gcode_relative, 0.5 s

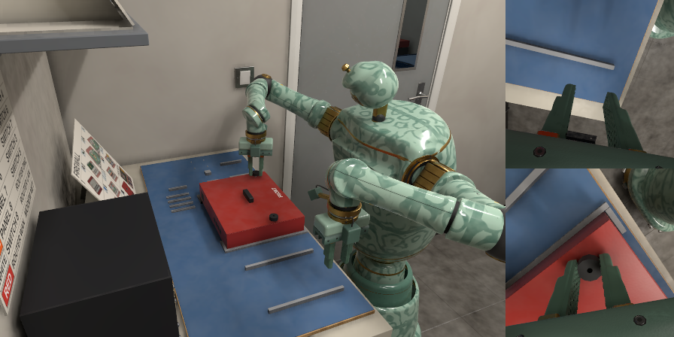R 415 -225 88, 0 0 -100, -90 43 0, 23. L 429 301 129, 0 0 -100, -100 -2 0, 32. Base. Camera 849 847 703, -33 -83 -46, -93 36 1

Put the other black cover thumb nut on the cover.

T1 G91 G1 X0.5 Y-0.3 Z-0.2 A-0.2 B-0.7 C-61.0 S1.0
